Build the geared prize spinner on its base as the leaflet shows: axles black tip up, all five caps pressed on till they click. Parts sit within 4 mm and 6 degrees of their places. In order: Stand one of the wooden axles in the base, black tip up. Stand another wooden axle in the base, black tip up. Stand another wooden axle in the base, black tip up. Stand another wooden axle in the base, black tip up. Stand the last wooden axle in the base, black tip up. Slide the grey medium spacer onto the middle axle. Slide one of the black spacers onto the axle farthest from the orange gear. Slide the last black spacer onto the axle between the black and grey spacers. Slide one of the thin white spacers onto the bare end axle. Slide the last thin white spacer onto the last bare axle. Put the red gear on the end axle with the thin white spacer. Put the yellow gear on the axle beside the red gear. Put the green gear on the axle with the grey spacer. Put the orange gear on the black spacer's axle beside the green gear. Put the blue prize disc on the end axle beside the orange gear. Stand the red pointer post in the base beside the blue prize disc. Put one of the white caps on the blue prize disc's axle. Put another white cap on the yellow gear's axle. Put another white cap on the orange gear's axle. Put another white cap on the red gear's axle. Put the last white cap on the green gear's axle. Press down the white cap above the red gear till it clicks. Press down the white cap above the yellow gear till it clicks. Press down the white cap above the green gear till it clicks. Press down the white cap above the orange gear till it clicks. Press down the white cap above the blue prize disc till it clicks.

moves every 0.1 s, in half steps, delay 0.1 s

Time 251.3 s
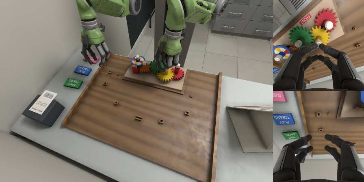C557 R444610364491597476593500464034t518475647i518525646m482525646r482475646e484586438 L520618355486599491556500417001t518508646i518491646m482493645r482506645e579586411

L463482558t500502501i500496501m500497501r500504501
Re500502500 L460494563t500502501e500496510
L465502554m500497501r500503501
L481504532
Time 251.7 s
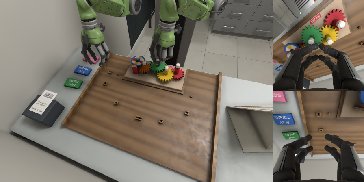C557 R444610364491597476593500464034t518475647i518525646m482525646r482475646e484586438 L514614364486598490556499417001t518509646i518492646m482492646r482508646e579585412

hold
hold
hold
hold
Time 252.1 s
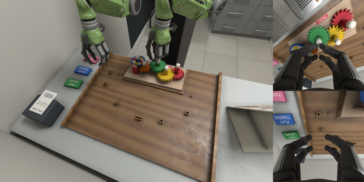C557 R443610364491597476593500464034t518475647i518525646m482525646r482475646e484586438 L511615367486599490556500417003t518509646i518491646m482491646r482510646e579585412

hold
L501510502
L503520500
L503526500
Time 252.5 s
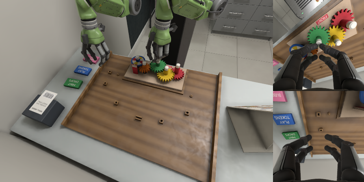C557 R444610364491597476593500464034t518475647i518525646m482525646r482475646e484586438 L511616367486599490556500417003t518509646i518490646m482491646r482510646e579585412

L504526502
L504528502
L505532504t500502501
L504532502t500499500i500506498m500505498r500494498
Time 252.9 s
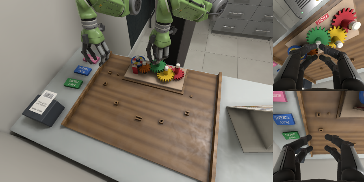C557 R444610365491597476593500464034t518475647i518525646m482525646r482475646e484586438 L511619367485598490556500417004t518508645i518488646m482491646r482510646e579587413

L504526502t500496499i500509497m500508497r500492497
L503512500
L502498499
L500484500
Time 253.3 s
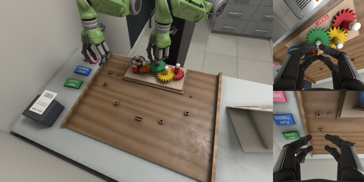C557 R444610365490597476593500464034t518475647i518525646m482525646r482475646e484586438 L512619367486599490556500417005t518508645i518488646m482494645r482506645e579587413

L493474500
L459474499i500507498
L425482497t500503502i500498502m500497501r500503501
L416494496
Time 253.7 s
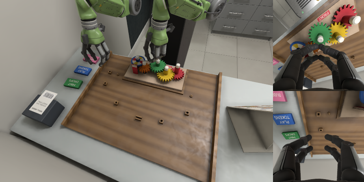C557 R444610364490597476593500464034t518475647i518525646m482525646r482475646e484586438 L506615367486599490556500417000t518506645i518493645m482494645r482506645e576585411

L429502496m500497501
L460502497
L488498501
hold
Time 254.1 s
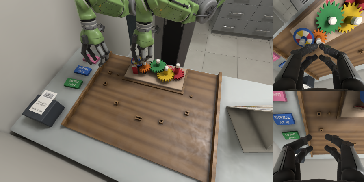C557 R443610364491597476593500464034t518475647i518525646m482525646r482475646e484586438 L494615366487599491556500417002t518509647i518491646m482491646r482509646e565584406

hold
hold
hold
hold
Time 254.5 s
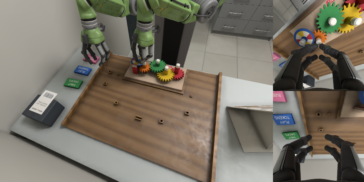C557 R444610364491597476593500464034t518475647i518525646m482525646r482475646e484586438 L494615366486599490556500417002t518509647i518491646m482491646r482509646e565584406

L501510502
L505520504
L506526505
L505526504
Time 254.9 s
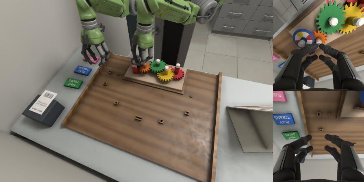C557 R443610364491597476593500464034t518475647i518525646m482525646r482475646e484586438 L494618366486599490556500417002t518509647i518491646m482491646r482509646e566585406

L505530504t501501500
L504532502i500501500
L504532502
L504528502i500503499m500502499r500498499
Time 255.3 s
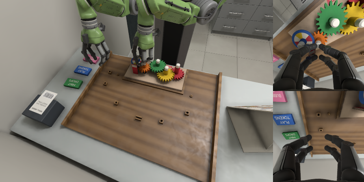C557 R444610365490597476593500464034t518475647i518525646m482525646r482475646e484586438 L494619366485598490556500417004t518508645i518488646m482491646r482509646e566587406

L503516500t500498500i500509497m500508497r500492497
L503502500
L503488500
L498476504t501497499
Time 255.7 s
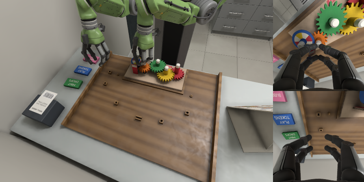C557 R444610364491597476593500464034t518475647i518525646m482525646r482475646e484586438 L495618366486599491556500417003t518508645i518490646m482494645r482506645e566586406

L482474526
L466482548t500502502i500497502m500497502r500503502
L463494553
L467502543m500497501r500503501
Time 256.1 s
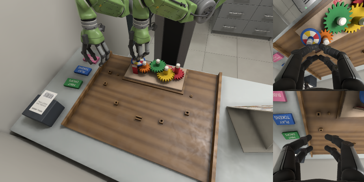C557 R444610364491597476593500464034t518475647i518525646m482525646r482475646e484586438 L490615372486599490556500417000t518508646i518493646m482492646r482507646e563584407

L482502523t500501500
hold
hold
hold
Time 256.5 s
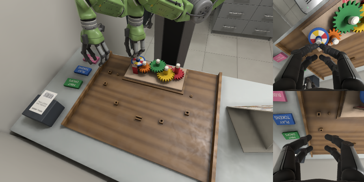C557 R443610364491597476593500464034t518475647i518525646m482525646r482475646e484586438 L486615376486599490556500417003t518510647i518491647m482490647r482509647e561585408

hold
hold
L501510504
L501520504
L502524503
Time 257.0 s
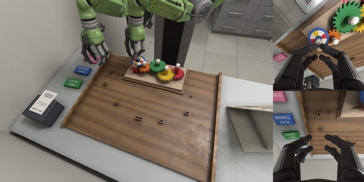C557 R443610364491597476593500464034t518475647i518525646m482525646r482475646e484586438 L486616377486599490556500417003t518510647i518491647m482490647r482510647e561585408

L504526502
L505528504
L505532504
L507530502
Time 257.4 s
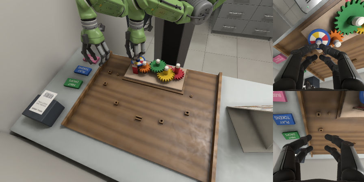C557 R444610365491597476593500464034t518475647i518525646m482525646r482475646e484586438 L486619377485598490556500417004t518509645i518489647m482490647r482510647e562587408

L506526501t501499500i500507498m500506498r500494498
L504514499t501497499i500510496m500509496r500491496
L503500498i500510497
L503486498
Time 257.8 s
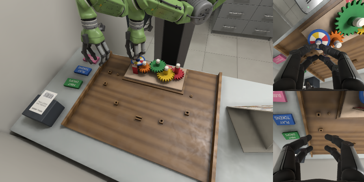C557 R444610365490597476593500464034t518475647i518525646m482525646r482475646e484586438 L486619377486599491556500417004t518508645i518488646m482493646r482506646e562587408

L502476499m500505498
L501478502
Lt500502502i500497502m500497502r500503502
Li500496502m500497501r500503501
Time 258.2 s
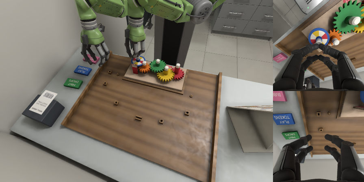C557 R443610364491597476593500464034t518475647i518525646m482525646r482475646e484586438 L486616377486599491556500417000t519507645i518494645m482494645r482506645e561585408

Lr500503501
L504498499t500503500i500496500m500496500r500504500
L524494492498498501500t500509500i500491500m500491500r500509500
L548490484498494501500t500514500i500486500m500486500r500514500
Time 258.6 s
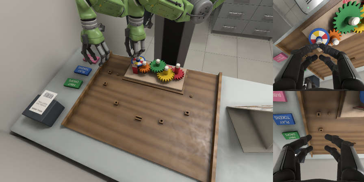C557 R443610364491597476593500464034t518475647i518525646m482525646r482475646e484586438 L487615377486599490556500417004t519510647i518490647m482491646r482509646e561585408

L581486471500486503500t500517500i500483500m500483500r500517500
L607482462500478503500t500513500i500486500m500486500r500514500
L622480456497470502500
L623478454496464501500
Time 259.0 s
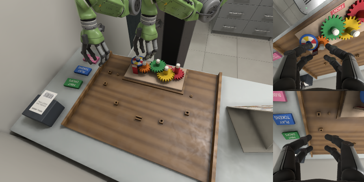C557 R443610364491597476593500464034t518475647i518525646m482525646r482475646e484586438 L501613371485598488563501422038t519527647i518474646m482474646r482526646e572586410

L621480454496460501500
L621480454496460501500
L623482454496460501500
L623484454496462501500
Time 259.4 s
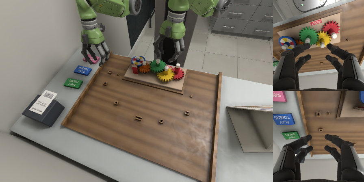C557 R444610364491597476593500464034t518475647i518525646m482525646r482475646e484586438 L526608361486597482581501441044t519530647i518470646m482470646r482530646e585586416

L614490459496470501500
L602494463496478498500
L578500474498486497500
L552506483499490498500
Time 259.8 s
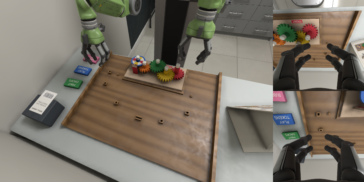C557 R444610364491597476593500464034t518475647i518525646m482525646r482475646e484586438 L549606352489597477591501460045t519530647i518470646m482470646r482530646e589586423

L526506491
hold
L503500500499500498500
hold
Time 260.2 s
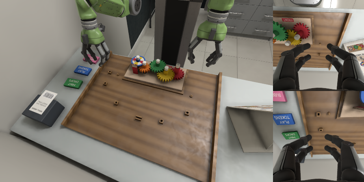C557 R444610364491597476593500464034t518475647i518525646m482525646r482475646e484586438 L556607350490597476593501464045t519530647i518470646m482470646r482530646e589586425

hold
hold
hold
hold
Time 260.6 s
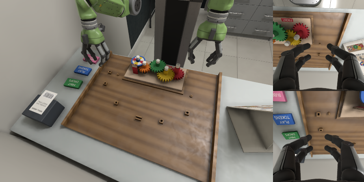C557 R444610364491597476593500464034t518475647i518525646m482525646r482475646e484586438 L556607350490597476593500463045t519530647i518470646m482470646r482530646e589586425

hold
hold
hold
hold
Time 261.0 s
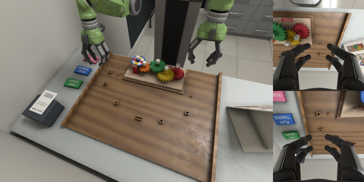C557 R444610364491597476593500464034t518475647i518525646m482525646r482475646e484586438 L556607350490597476593500463045t519530647i518470646m482470646r482530646e589586425

done
